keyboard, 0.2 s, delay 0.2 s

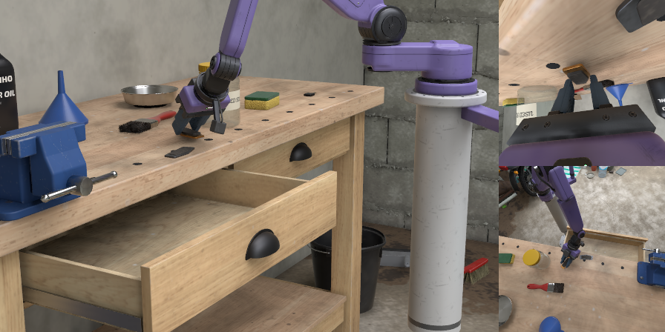R -138 357 1743, -42 67 62, -83 0 -56, 32. Camera 1266, 0 25 97, 100 1 0

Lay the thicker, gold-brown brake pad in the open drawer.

> d7 r8 s27 q8 x10
